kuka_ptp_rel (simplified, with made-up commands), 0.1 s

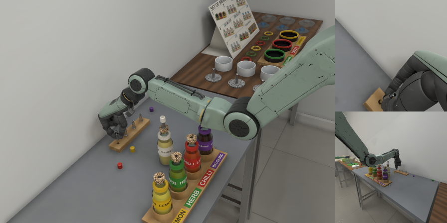R joints -12 29 74 8 -67 -14, 743 186 62, 0 0 -100, 91 42 0, 0, tips 19 40 148, 22 65 150, 8 53 77, -13 50 69. Torso joints 722. Base. Camera -27 702 810, 56 -58 -59, -75 -66 -6

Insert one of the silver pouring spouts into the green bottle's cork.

PTP_REL {A1 0.05, A2 -0.06, A3 -0.25, A4 0.05, A5 0.30, A6 -0.10}
GRIP(0.0)
SET_middle({middle_x 0.0, middle_y 1.0, middle_z -1.1})
SET_ring({ring_x 0.0, ring_y 0.9, ring_z -0.3})
SET_torso({t1 5.1})
